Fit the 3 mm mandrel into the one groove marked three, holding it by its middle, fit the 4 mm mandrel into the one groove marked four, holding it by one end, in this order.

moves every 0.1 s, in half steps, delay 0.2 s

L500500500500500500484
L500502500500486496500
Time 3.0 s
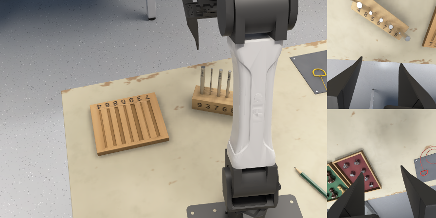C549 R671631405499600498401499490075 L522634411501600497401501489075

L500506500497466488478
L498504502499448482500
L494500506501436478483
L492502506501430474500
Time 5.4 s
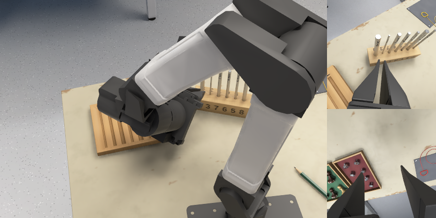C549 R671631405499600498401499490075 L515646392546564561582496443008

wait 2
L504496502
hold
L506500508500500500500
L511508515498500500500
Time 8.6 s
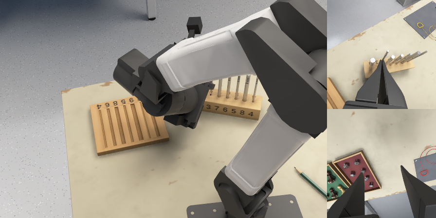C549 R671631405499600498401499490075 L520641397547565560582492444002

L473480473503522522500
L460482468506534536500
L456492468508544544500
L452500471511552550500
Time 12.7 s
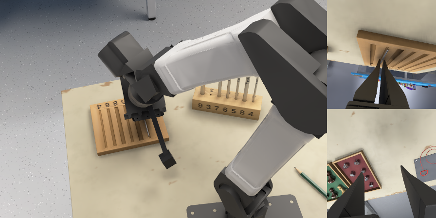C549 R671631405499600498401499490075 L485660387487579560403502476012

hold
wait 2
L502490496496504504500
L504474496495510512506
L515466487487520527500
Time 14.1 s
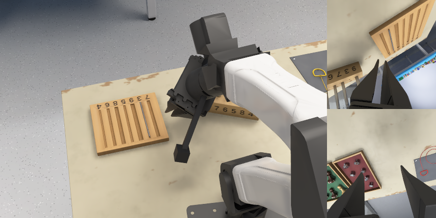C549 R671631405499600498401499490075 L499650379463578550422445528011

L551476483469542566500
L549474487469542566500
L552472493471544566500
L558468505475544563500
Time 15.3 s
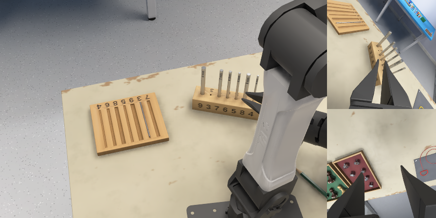C549 R671631405499600498401499490075 L533637381436537567560469574011

L534502532480528541500
L518506529489518525500
L501506522
L491500513
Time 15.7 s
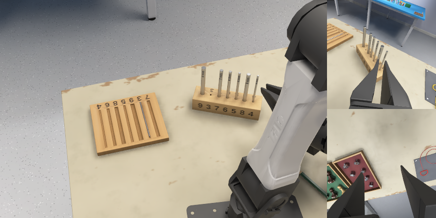C549 R671631405499600498401499490075 L541637387442530576580501560011

L492496506504500500500
L494494502
hold
L494494500
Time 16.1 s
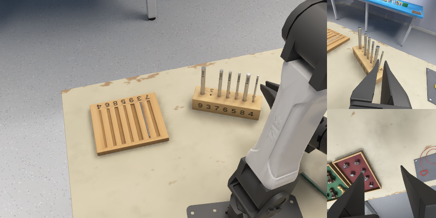C549 R671631405499600498401499490075 L541639389443529577581505558011

hold
hold
L492498506502500498500
L489500513
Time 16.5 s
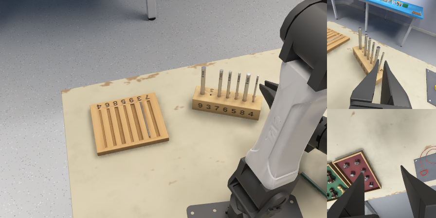C549 R671631405499600498401499490075 L541639389443529577581505558011

L487498515504500498500
L489496513
L490498509
L490496507
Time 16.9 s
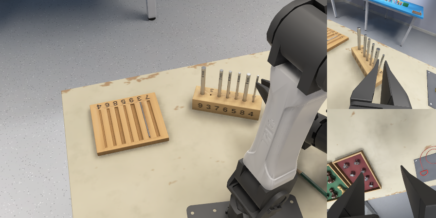C549 R671631405499600498401499490075 L539640391443530577581503558011

L492496504
L494494504
hold
hold
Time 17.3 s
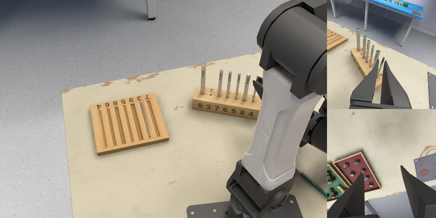C549 R671631405499600498401499490075 L539640393444530577581503558011

hold
L496494498502500502488
hold
hold
hold
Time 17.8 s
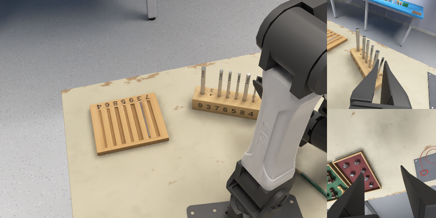C549 R671631405499600498401499490075 L539640393444530577581503558007

L496488500
L498480502
L498470502
L498464502
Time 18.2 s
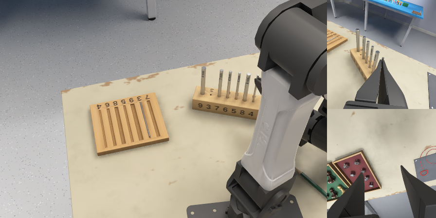C549 R671631405499600498401499490075 L539639393444530577581503558003

L500458502
L500456500
L500462500
L498474500
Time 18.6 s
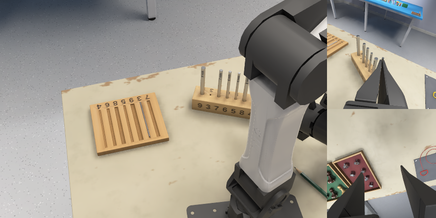C549 R671631405499600498401499490075 L538634393444530577581504558003

L500484502
hold
hold
L491484484506492492500
L474478467507480484500
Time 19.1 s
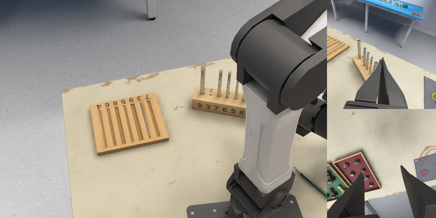C549 R671631405499600498401499490075 L538632393443530577581505558003

L452480461513466473500
L434488457518456463500
L420498458522450455500
L414508459525446449500
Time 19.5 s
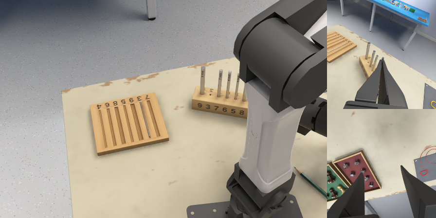C549 R671631405499600498401499490075 L532628388437531571573494568002

L412514463525444449500
L414520467521446451500
L418522470521446451500
L423522474523446451500
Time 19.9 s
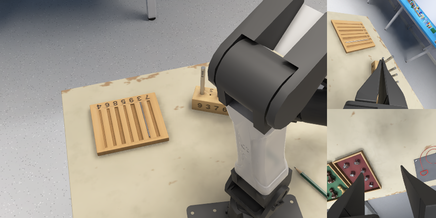C549 R671631405499600498401499490075 L516629380426544551538464585002

L425520480525448453500
L427518488527448452500
L427520490525446453500
L430522494525446453500
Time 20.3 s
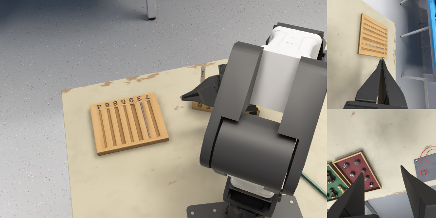C549 R671631405499600498401499490075 L500633374428563531489446584002

L434522500527444452500
L436524505529444452500
L438526503527444452500
L440530499523444451500
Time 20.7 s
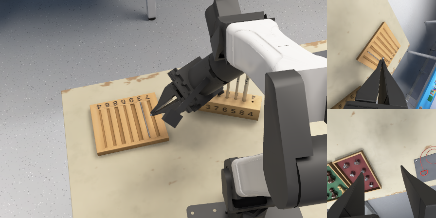C549 R671631405499600498401499490075 L487639371443581515442447562003

L442530503523442451500
L446530507524444453500
L452532509522444453500
L456534508520446455500
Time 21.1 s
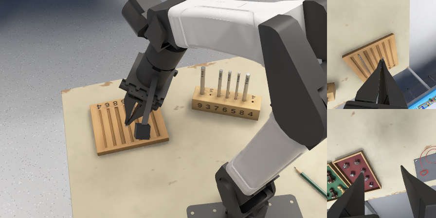C549 R671631405499600498401499490075 L476645370468594511409466524003

L464532508518452459500
L474528505516460465500
L486526505511476477500
L492524504505488490500
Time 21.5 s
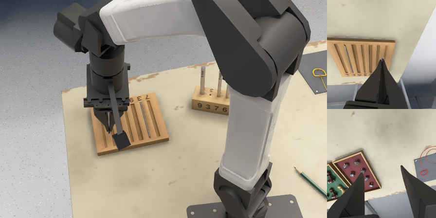C549 R671631405499600499401499490075 L468651372491598517401494485003

L494518502
L494516502
hold
hold
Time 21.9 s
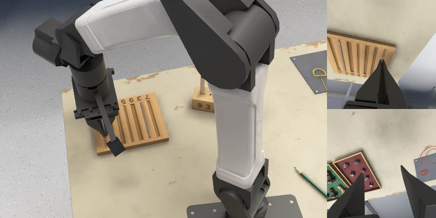C549 R671631405499600498401499490075 L466655372498598522404504474002

hold
L502520494500502498500
L502526492
L502528494498502498500
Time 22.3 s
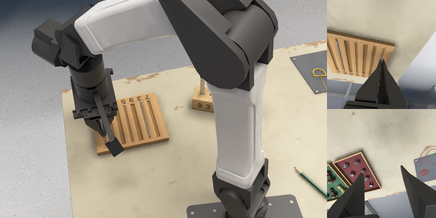C549 R671631405499600499401499490075 L466655373497598522404503474003

L500524496
L500520496500502498500
L502518496
L502516494
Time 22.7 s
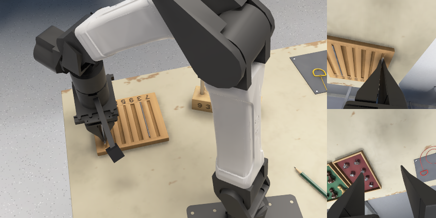C549 R671631405499600498401499490075 L466658372497598522403503475003

hold
hold
hold
L502514496500500498510
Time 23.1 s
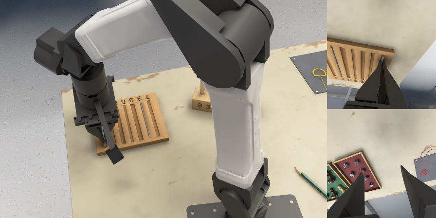C549 R671631405499600499401499490075 L466659372498598522403503475003

L502514496500500498506
L504504494
L504484494
L504462492500500498522
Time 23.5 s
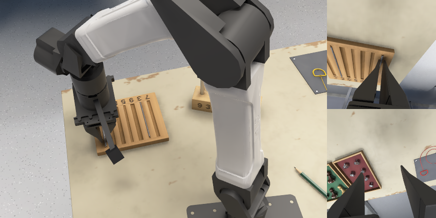C549 R671631405499600499401499490075 L465659372497597522403503475008

L502440492
L496422492504502506540
L494412492504502506530
L495418490504502504524
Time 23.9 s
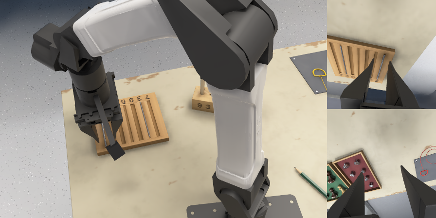C549 R671631405499600499401499490075 L467653370500598520403505475040

L500434492
L502454494
L500470498
hold
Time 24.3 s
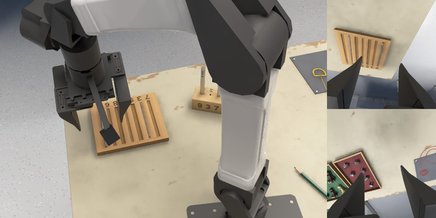C549 R671631405499600499401499490075 L467641368499598521403504476075

hold
hold
hold
hold
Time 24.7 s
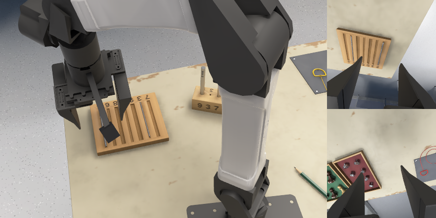C549 R671631405499600499401499490075 L467640368500598520403505476075

hold
hold
hold
hold
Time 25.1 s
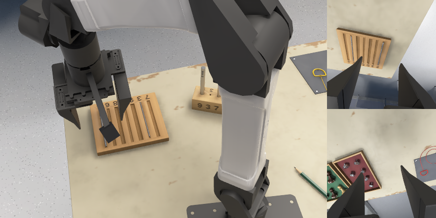C549 R671631405499600499401499490075 L467640368500598520403505476075

hold
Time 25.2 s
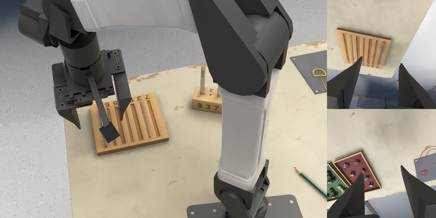C549 R671631405499600499401499490075 L467640368500598520403505476075

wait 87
L498488500
hold
hold
hold
hold
hold
hold
hold
hold
hold
hold
hold
hold
hold
hold
hold
hold
hold
hold
hold
hold
hold
hold
hold
hold
hold
hold
hold
hold
hold
hold
hold
hold
hold
hold
hold
hold
hold
hold
hold
hold
hold
hold
hold
hold
hold
hold
hold
hold
hold
hold
hold
hold
hold
hold
hold
done
